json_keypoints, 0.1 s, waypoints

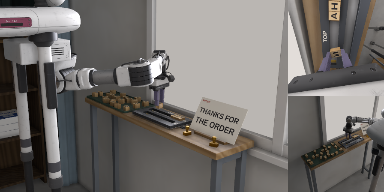R 710 -73 75, 1 0 -100, -96 -27 -1, 31. Base. Camera -407 -1441 564, 58 77 -25, 80 -60 0
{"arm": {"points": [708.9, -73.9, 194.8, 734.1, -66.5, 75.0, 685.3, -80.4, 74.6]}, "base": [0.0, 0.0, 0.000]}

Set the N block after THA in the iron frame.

{"arm": {"points": [718.3, -136.3, 186.9, 728.6, -135.7, 66.9, 708.6, -136.7, 66.9]}, "base": [-0.2, -0.1, 0.000]}
